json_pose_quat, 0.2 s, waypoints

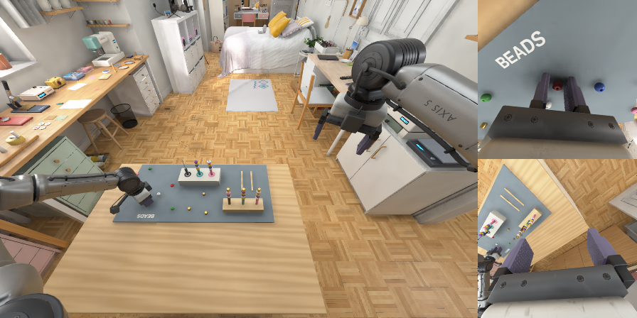R 624 -13 431, 0 0 -100, 0 -100 0, 94. L 294 587 22, 0 0 -100, 14 99 0, 28. Base. Camera 227 41 703, 56 35 -75, 53 -85 0
{"right": {"position": [0.624, -0.013, 0.431], "rotation": [0.000, -1.000, 0.000, 0.000], "gripper": 0.094}, "left": {"position": [0.294, 0.587, 0.022], "rotation": [0.001, 0.068, 0.998, -0.001], "gripper": 0.028}, "base": [0.000, 0.000, 0.000]}

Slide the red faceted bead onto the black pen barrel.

{"left": {"rotation": [0.002, 0.068, 0.998, -0.001], "gripper": 0.012}}
